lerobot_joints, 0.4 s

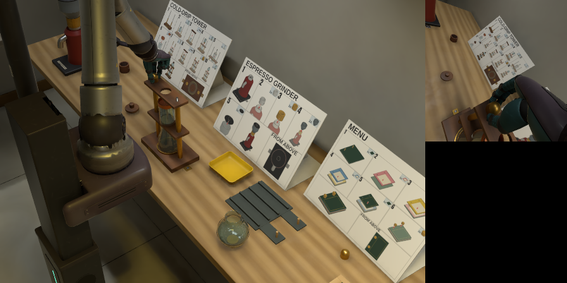R joints -55 32 -12 112 -7 0 18, 418 359 290, 0 1 -100, 81 59 0, 18, tips 15 28 124, 24 61 126, 6 61 126, -10 43 56, -22 42 50. Torso joints 824. Base. Camera -359 -1050 1377, 44 61 -65, 81 -59 0
{"j1.pos": -55.1, "j2.pos": 31.8, "j3.pos": -11.9, "j4.pos": 112.3, "j5.pos": -6.6, "j6.pos": -0.2, "j7.pos": 17.8, "grip.pos": 19, "thumb_x.pos": 14.6, "thumb_y.pos": 27.8, "thumb_z.pos": 124.4, "index_x.pos": 23.6, "index_y.pos": 61.1, "index_z.pos": 125.6, "middle_x.pos": 6.4, "middle_y.pos": 61.0, "middle_z.pos": 125.7, "ring_x.pos": -10.0, "ring_y.pos": 43.3, "ring_z.pos": 55.6, "little_x.pos": -21.9, "little_y.pos": 41.9, "little_z.pos": 50.4, "t1.pos": 824.0, "forward.pos": 0.0, "left.pos": 0.0, "turn_left.pos": 0.0}

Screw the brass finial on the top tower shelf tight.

{"j1.pos": -89.0, "j2.pos": 43.2, "j3.pos": -45.6, "j4.pos": 107.8, "j5.pos": -1.0, "j6.pos": 15.1, "j7.pos": 55.8, "grip.pos": 3, "thumb_x.pos": 17.7, "thumb_y.pos": 43.6, "thumb_z.pos": 120.2, "index_x.pos": 22.0, "index_y.pos": 53.1, "index_z.pos": 123.1, "middle_x.pos": 6.1, "middle_y.pos": 52.8, "middle_z.pos": 122.5, "ring_x.pos": -10.1, "ring_y.pos": 43.6, "ring_z.pos": 55.4, "little_x.pos": -21.5, "little_y.pos": 41.9, "little_z.pos": 50.4, "t1.pos": 824.1, "forward.pos": 0.0, "left.pos": 0.0, "turn_left.pos": 0.0}
